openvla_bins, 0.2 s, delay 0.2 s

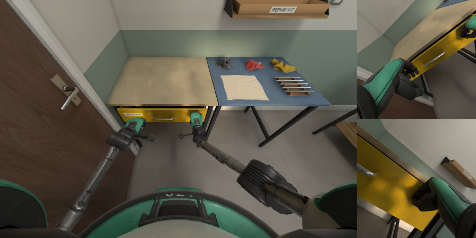R 90 -17 821, -4 -15 99, -3 -99 -15, 0, tips 15 42 124, 21 52 126, 5 48 124, -13 51 122, -28 53 110. L -185 59 629, 1 40 92, 0 92 -40, 40, tips 15 -20 124, 22 -74 125, 4 -74 126, -13 -75 122, -27 -76 109. Base. Head 0 50. Camera 1354, 0 -59 -80

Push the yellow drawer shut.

128 125 130 128 128 128 0 128 128 128 128 128 128 128 128 128 128 128 128 128 128 128 128 128 128 128 128 128 105 128 128 128 128 128 128 128 128 128 128 128 128 128 128 128 128 128 128 128 128
